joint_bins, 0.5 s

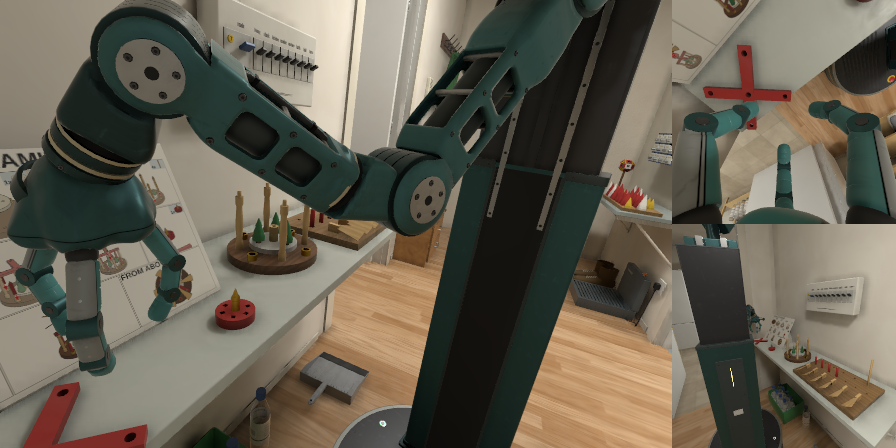R joints 17 33 88 -24 -88 -148, 552 -195 904, -2 0 -100, -57 82 1, 67, tips 0 -42 153, 36 21 153, -36 21 153. Torso joints 667. Base. Camera 623 119 1112, -74 -59 -32, -65 75 9

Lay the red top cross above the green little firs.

136 154 17 145 223 116 116 128 128 128 128 128 128 128 128 128 128 128 128 128
